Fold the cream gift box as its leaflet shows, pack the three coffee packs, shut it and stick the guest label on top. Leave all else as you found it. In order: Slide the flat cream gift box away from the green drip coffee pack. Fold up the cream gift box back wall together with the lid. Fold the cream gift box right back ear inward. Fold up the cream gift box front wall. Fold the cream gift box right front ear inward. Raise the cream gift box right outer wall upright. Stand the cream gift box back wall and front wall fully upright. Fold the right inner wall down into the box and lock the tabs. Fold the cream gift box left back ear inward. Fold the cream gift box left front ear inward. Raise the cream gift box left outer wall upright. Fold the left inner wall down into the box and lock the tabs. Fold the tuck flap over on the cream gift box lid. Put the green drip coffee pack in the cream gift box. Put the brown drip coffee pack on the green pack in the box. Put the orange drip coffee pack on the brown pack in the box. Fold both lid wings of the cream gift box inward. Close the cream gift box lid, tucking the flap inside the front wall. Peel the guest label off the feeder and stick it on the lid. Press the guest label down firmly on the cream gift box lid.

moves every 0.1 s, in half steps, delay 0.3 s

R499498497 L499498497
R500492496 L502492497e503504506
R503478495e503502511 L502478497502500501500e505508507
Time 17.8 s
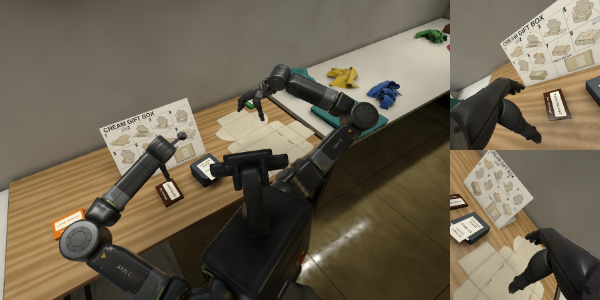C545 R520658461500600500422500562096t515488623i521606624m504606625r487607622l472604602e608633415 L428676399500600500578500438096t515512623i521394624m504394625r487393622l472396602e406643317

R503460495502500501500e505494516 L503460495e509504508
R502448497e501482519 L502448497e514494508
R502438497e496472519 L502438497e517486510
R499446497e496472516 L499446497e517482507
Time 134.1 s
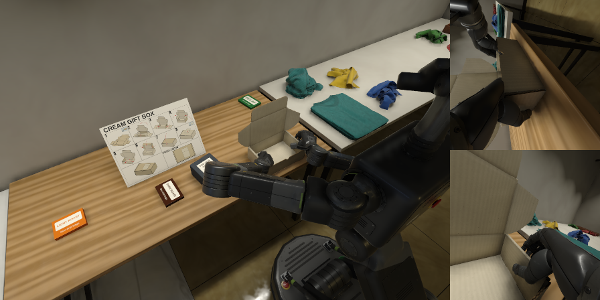C545 R583712474477580556530451582041t519514624i520573625m504567625r487570623l472571610e662709421 L531726446462574555417499444005t513465624i521445624m504443624r488443622l472443609e489640362

R450426504532460488500t499488499i500511500m500516500r500514500l501511497e506478550
R444420505536454488500t499495500l500509497e510470559
R442418504537452487500t499500500e512464564
R442418504537452487500t500503500i500501500e513458567
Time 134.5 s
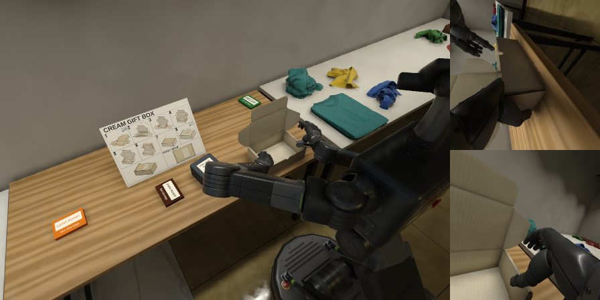C545 R580698470472574561517441579080t516496624i521591625m504589625r487591622l473590609e663708424 L531726446462574555417499444005t513465624i521445624m504443624r488443622l472443609e489640362

R441416506539452488500t500504500e513450570
R440418512540454490500t500504500e514444568
R441436526540462498500e512452555
R443454544542472508500e508464539
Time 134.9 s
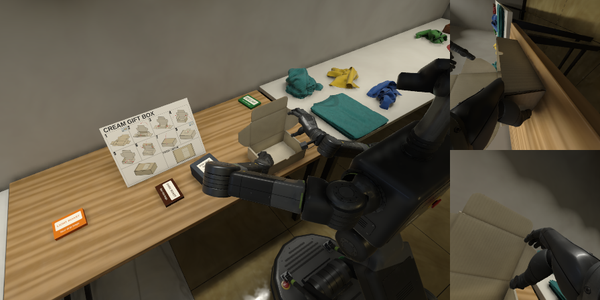C545 R568680471457560567486422561086t515495624i521596625m504596625r487596622l472596607e665701437 L531726446462574555417499444005t513465624i521445624m504443624r488443622l472443609e489640362

R455480555537484516500
R466500556529494519500
R477516540515498513500
R485520522508500507500
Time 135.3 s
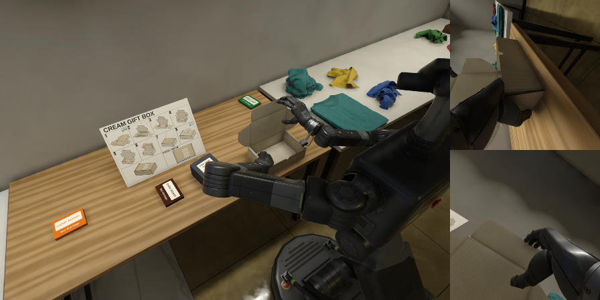C545 R556667477441539570475408531083t515498624i521596625m504596625r487596622l472596607e667691448 L531726446462574555417499444005t513465624i521445624m504443624r488443622l472443609e489640362

R494520510504500505500
R498518503506500506500
R503518499512500511500i500498501
R507518495520500518500
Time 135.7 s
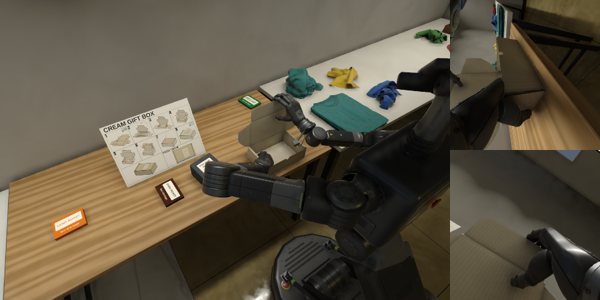C545 R552669484437526573483403519084t515498624i521597625m504596625r487596622l472597606e665692447 L531726446462574555417499444005t513465624i521445624m504443624r488443622l472443609e489640362

R508518493526500524500i500495501
R510522490526500524500i500493501l499497501
R513534477518500517500t500499500i500492501
R514546467508500509500l499497502
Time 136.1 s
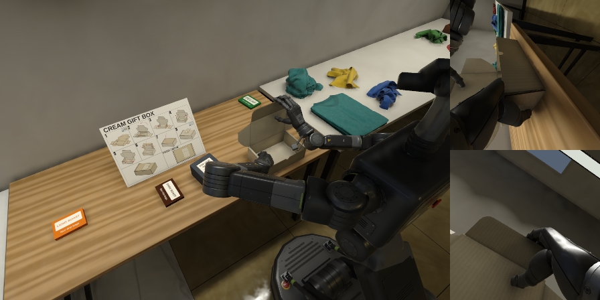C545 R553670482435509576494400506085t515498624i521600625m504596625r487596622l473599605e665695445 L531726446462574555417499444005t513465624i521445624m504443624r488443622l472443609e489640362

R511556472499500502500i499490502
R505558487491500495500i499488502r501498500l498494503
R503552495485500489500i500489502r501498500e512506491
R504554493481500485500i500490502r501500500l499495502
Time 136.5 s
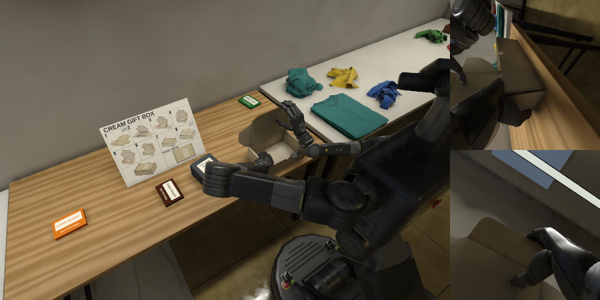C545 R557676476435497576501400497086t515498624i521600624m504596625r487597621l472600605e666697442 L531726446462574555417499444005t513465624i521445624m504443624r488443622l472443609e489640362

R507554492478500483500r500501500
R509552492473500478500i500494501l500498501
R510552490471500474500r499500500l501501500
R511542488471500474500i500495500l501503499
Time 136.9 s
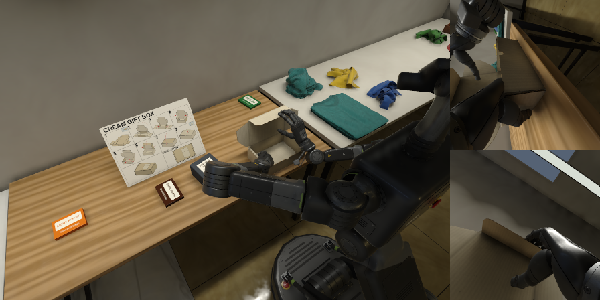C545 R558686474435511575493401508083t515497624i521594626m504596625r488596621l471594607e669699439 L531726446462574555417499444005t513465624i521445624m504443624r488443622l472443609e489640362

R510500487483500486500
R511454485495500497500
R515422478498502499500i500498500e508492509
R520418468494502494500i499500500e509490512
